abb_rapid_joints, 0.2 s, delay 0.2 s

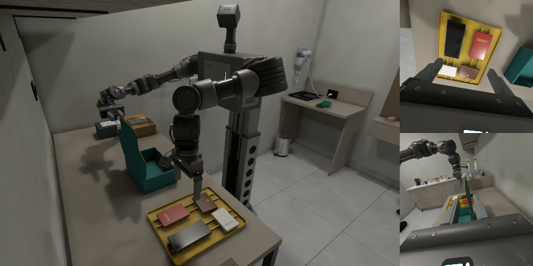R joints 64 29 -61 66 -40 49 46, 644 -66 262, 0 100 0, 100 0 0, 31. L joints 108 43 -121 80 -73 16 -54, 576 426 176, 0 0 -100, 1 -100 0, 105. Torso joints 813. Base. Camera 867 902 633, -52 -74 -43, -82 57 2
T_ROB_R: MoveAbsJ [63.9,28.8,-61.1,65.9,-39.9,48.7,46.3], vmax, fine, tool0;
T_ROB_R: g_MoveTo 31.3;
T_ROB_L: MoveAbsJ [108.0,43.3,-121.5,80.1,-73.3,16.2,-54.0], vmax, fine, tool0;
T_ROB_L: g_MoveTo 104.8;
Set_torso [813.2];
Set_base [0.0,0.0,0.0];

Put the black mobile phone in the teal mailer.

T_ROB_R: MoveAbsJ [63.9,28.9,-61.0,66.1,-39.9,48.7,46.3], vmax, fine, tool0;
T_ROB_L: MoveAbsJ [98.9,41.9,-123.8,68.4,-66.0,16.4,-62.4], vmax, fine, tool0;
T_ROB_L: g_MoveTo 95.9;
